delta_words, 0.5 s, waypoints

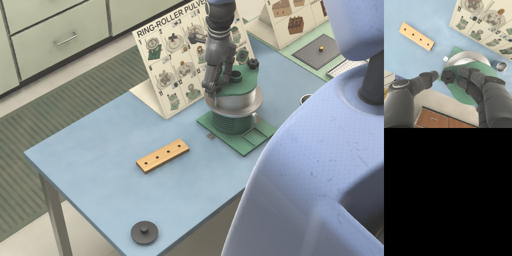R 86 1149 1309, 0 100 0, 41 0 91, 42, tips 0 -33 176, 15 32 178, -15 32 178. Base. Camera 1360, 1 71 70, 100 -1 0

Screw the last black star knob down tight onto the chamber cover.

R tipaway 0 close 15t500507500i500492500m500492500 B500500500
